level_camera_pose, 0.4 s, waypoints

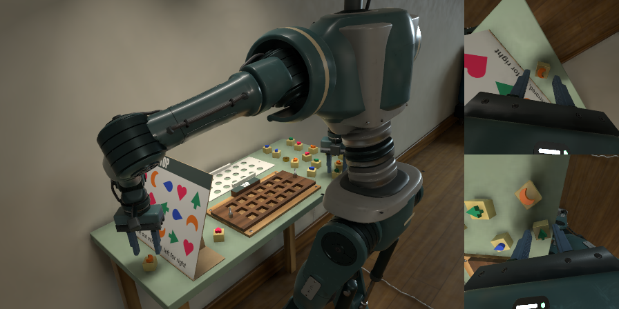R 327 597 1154, 0 100 -1, 89 0 -45, 42. L -275 565 738, 0 100 0, -100 0 5, 46. Base. Camera 628, -4 40 92, 100 9 0
R582649538500600499589500455042 L431641435500600500400500505046 B500500500

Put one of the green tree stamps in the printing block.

R582650538
